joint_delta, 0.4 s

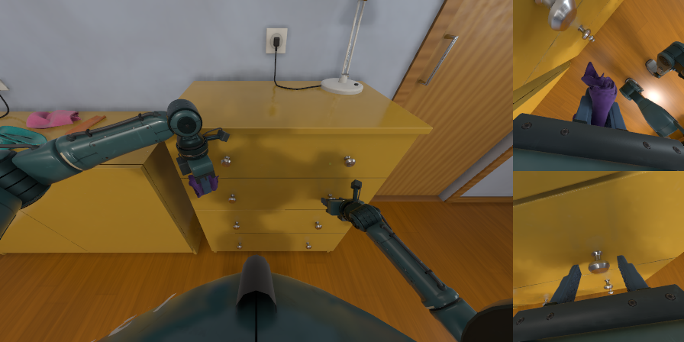R joints 4 35 -18 101 11 -47 30, 530 -303 75, 77 -1 -64, 0 -100 1, 60. L joints 80 39 -77 106 84 -98 6, 442 146 260, 0 0 -100, -86 -51 0, 17. Torso joints 258. Base. Head 0 43. Camera 112 0 628, 73 0 -68, 0 -100 0

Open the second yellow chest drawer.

R507499496492505498497460 L500500500500500500501497 B500500500 E500500
